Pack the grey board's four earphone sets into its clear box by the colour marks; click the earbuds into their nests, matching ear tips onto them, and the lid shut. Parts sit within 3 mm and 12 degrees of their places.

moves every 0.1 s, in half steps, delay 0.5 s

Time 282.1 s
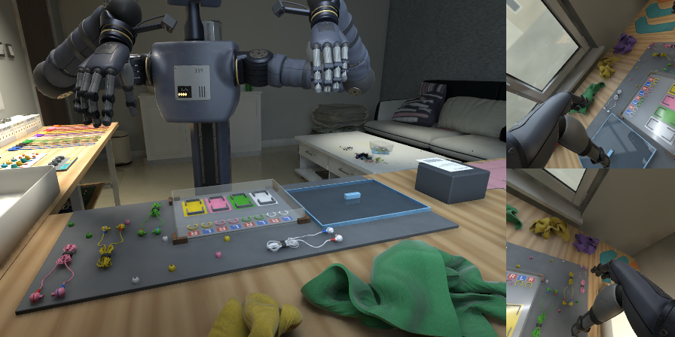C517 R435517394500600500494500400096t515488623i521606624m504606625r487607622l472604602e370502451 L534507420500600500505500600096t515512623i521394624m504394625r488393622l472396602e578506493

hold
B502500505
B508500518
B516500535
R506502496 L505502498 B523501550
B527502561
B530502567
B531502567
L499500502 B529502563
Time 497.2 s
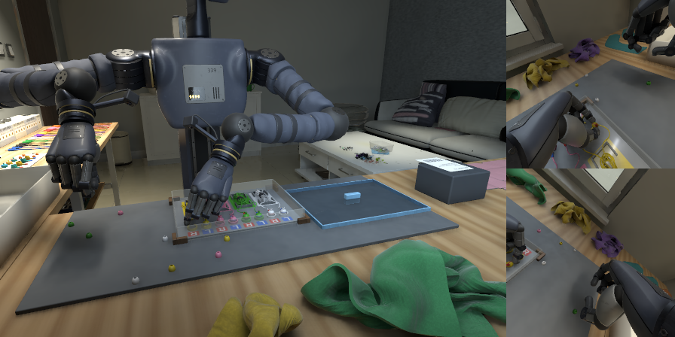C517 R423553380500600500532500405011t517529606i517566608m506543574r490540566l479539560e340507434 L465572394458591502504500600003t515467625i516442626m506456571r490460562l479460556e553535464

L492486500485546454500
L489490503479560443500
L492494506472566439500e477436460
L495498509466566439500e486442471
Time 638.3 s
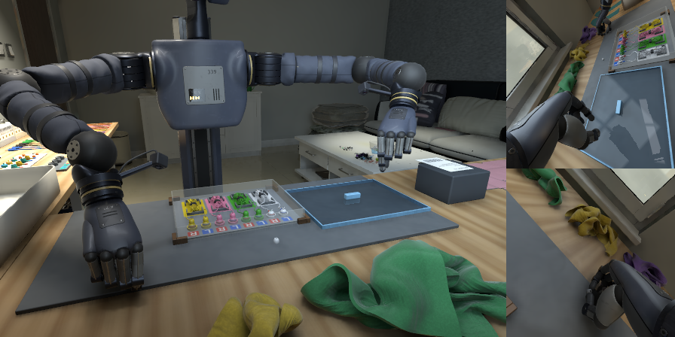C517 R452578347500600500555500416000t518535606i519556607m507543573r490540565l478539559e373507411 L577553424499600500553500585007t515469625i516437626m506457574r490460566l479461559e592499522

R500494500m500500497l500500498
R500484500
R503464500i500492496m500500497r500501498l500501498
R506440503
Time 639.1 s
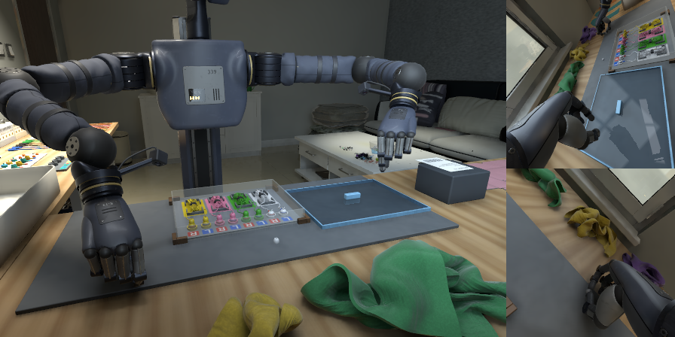C517 R452575347500600500555500417000t518536606i520555607m507543566r490540559l479540553e373506411 L577553424499600500553500585007t515469625i516437626m506457574r490460566l479461559e592499522

R622498566m500501499r500501499
R620502567e597502483
R604510558
R574528541
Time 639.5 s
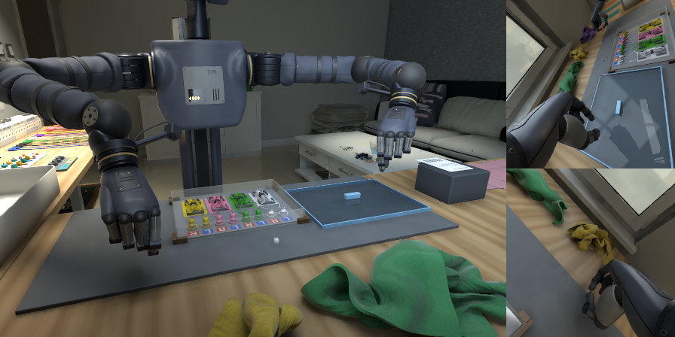C517 R461565353501600500555499417000t518536606i519554608m507544563r490541557l478541551e375502409 L576553424500600500553500585007t515469625i516437626m506457574r490460566l479461559e592500522

R542544525
R516550509
R501544501500500500500
R499534501
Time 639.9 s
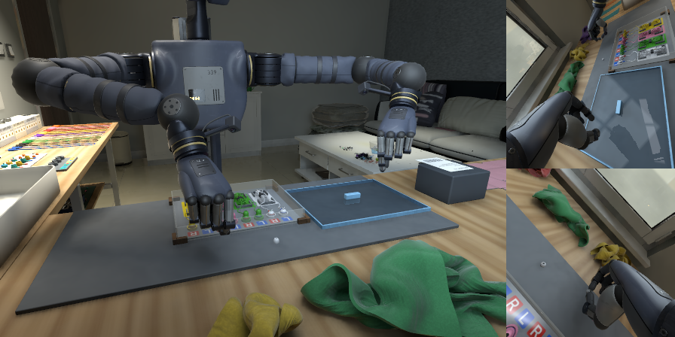C517 R487565367500600500555500417000t518536606i519554608m507545562r490542556l478542551e393502405 L577553424500600500553500585007t515469625i516437626m506457574r490460566l479461559e592500522

R500520500
R500508500
R500502500
hold
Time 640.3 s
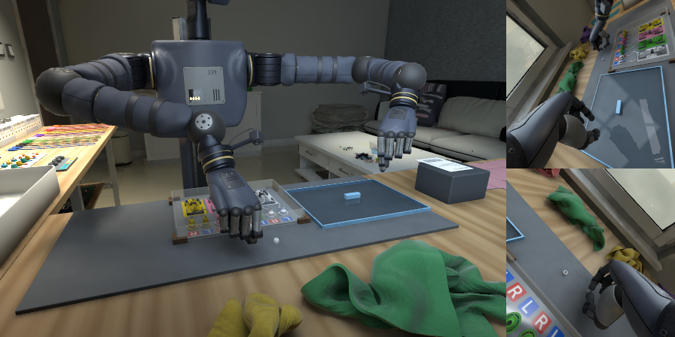C517 R495574371500600500555500416000t518536606i519554608m507545562r490542556l478542551e403507405 L577553424500600500553500585007t515469625i516437626m506457574r490460566l479461559e592500522

hold
Rt501504498i501496498
Rt500501500i500499500
Rt500499500i500501500
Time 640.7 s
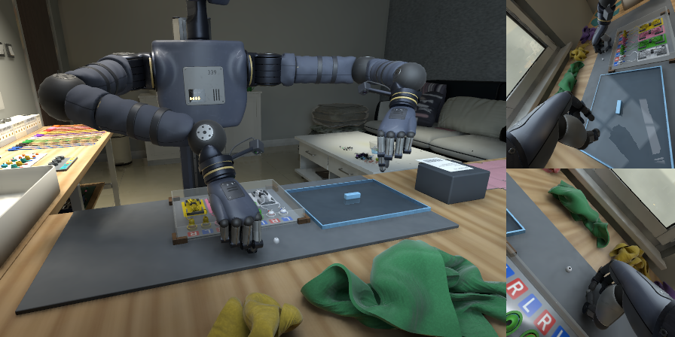C517 R495578371500600500555500416000t518536606i519554608m507545562r490542556l478542551e403510406 L577553424499600500553500585007t515469625i516437626m506457574r490460566l479461559e592500522

Rt500497500i500503500
Rt500495501i499504500
Rt500492500i499510500m500499502r500499502l500499501
Rt500494501i499510500m500499507r500499504l500499504
Rt500498500i499509500m500499509l500499503
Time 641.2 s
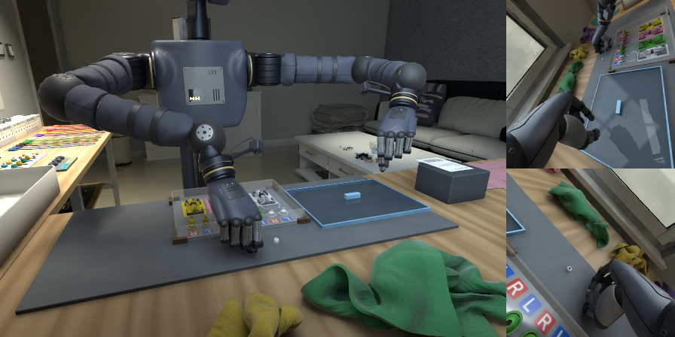C517 R495578371500600500555500416000t518535606i519555608m507545562r490542556l478542551e403510406 L577553424499600500553500585007t515469625i516437626m506457574r490460566l479461559e592500522

Ri500503500m500499507r500499506l501499505
Ri499500500m499500505r500499505l500500503
Ri500499500r500499505l500500503
Ri500499500m500500502r500500502l500500502
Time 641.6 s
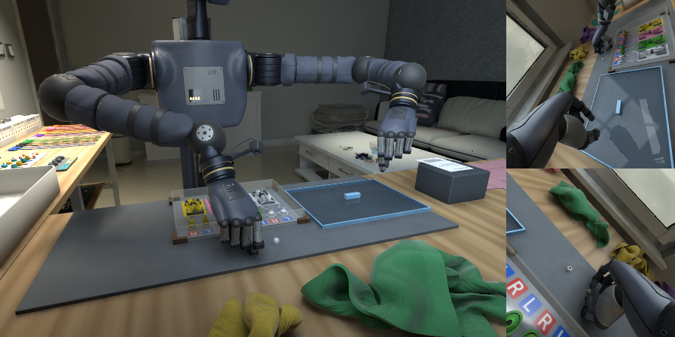C517 R495578371500600500555500417010t518529606i518562608m507544563r490542557l478541552e403510406 L577553424499600500553500585007t515469625i516437626m506457574r490460566l479461559e592500522

Ri500499500r500500502
Rm500500501r500500501
Rl501500501
Lt500501500i499499500
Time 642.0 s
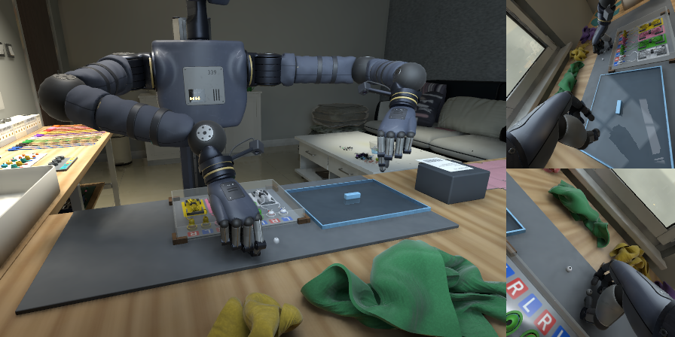C517 R495578371500600500555500417012t518528607i517567607m506543572r490540564l478540557e403510406 L577553424499600500553500585007t515469625i516437626m506457574r490460566l479461559e592500522

Rl500499501 Lt500509502i499489502
Rl500499501 Lt500524502i499474502
Lt500536500i499464499
Lt500534497i500469496
Li501483496
hold
